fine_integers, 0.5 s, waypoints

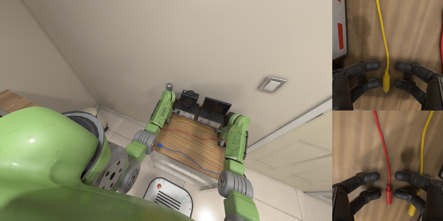R 541 -190 -3, 0 0 -100, 98 21 0, 24, tips 18 -20 131, 18 20 130, -18 20 130, -18 -20 130. L 553 226 -3, 0 0 -100, -99 -13 0, 24, tips 18 20 130, 18 -19 130, -18 -20 130, -18 20 130. Base. Camera 100 31 746, 56 26 -79, 42 -91 0
54139,-18970,-266,-19757,-24388,0,2372,1842,-2002,13063,1842,1970,13046,-1842,1965,13040,-1842,-1978,13044,55307,22610,-275,-23561,20703,7,2353,1846,2012,13026,1842,-1940,13040,-1842,-1993,13045,-1842,2011,13036,0,0,0

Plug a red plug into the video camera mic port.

54084,-19001,-548,-19664,-24519,-27,1232,1842,-1506,13058,1842,1268,13026,-1842,1317,13017,-1842,-1278,13020,55255,22569,-494,-23576,20718,47,1321,1846,1447,13008,1842,-1438,13033,-1842,-1289,13026,-1842,1410,13016,-15,-33,-1
